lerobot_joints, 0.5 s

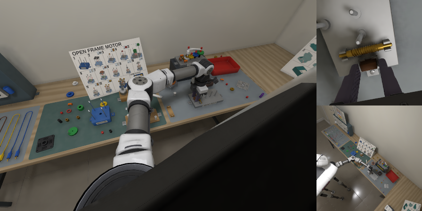R joints 20 83 95 71 95 83 13, 590 -513 46, -1 0 -100, -97 24 1, 31. Torso joints 682. Base. Head -30 52. Camera 235 -38 666, 53 -31 -79, -50 -86 0
{"j1.pos": 19.8, "j2.pos": 82.9, "j3.pos": 94.6, "j4.pos": 70.7, "j5.pos": 94.7, "j6.pos": 83.1, "j7.pos": 12.8, "grip.pos": 28, "t1.pos": 682.0, "forward.pos": 0.0, "left.pos": 0.0, "turn_left.pos": 0.0, "pan.pos": -30.2, "tilt.pos": 52.1}

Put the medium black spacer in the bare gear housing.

{"j1.pos": 1.6, "j2.pos": 86.0, "j3.pos": 94.5, "j4.pos": 92.3, "j5.pos": 93.7, "j6.pos": 85.4, "j7.pos": 9.6, "grip.pos": 28, "t1.pos": 682.0, "forward.pos": 0.0, "left.pos": 0.0, "turn_left.pos": 0.0, "pan.pos": -30.2, "tilt.pos": 52.1}
